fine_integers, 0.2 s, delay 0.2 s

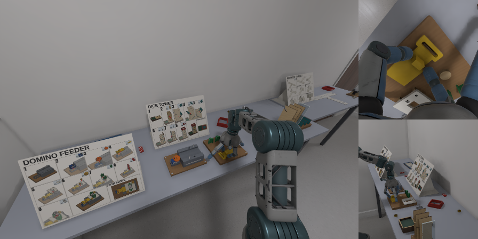R 635 71 48, -1 0 -100, 76 65 0, 32, tips 0 -26 157, 124 0 138, 0 26 157, -124 0 138. Base. Camera 24 188 689, 78 23 -58, 29 -96 0
63495,7080,4841,-13139,-28481,39,3223,0,-2553,15735,12384,0,13801,0,2570,15746,-12388,0,13792,0,0,0

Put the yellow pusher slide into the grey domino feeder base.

63501,7075,4842,-13141,-28481,37,1737,0,-1697,15742,12360,0,13805,0,1762,15752,-12393,0,13786,0,1,0
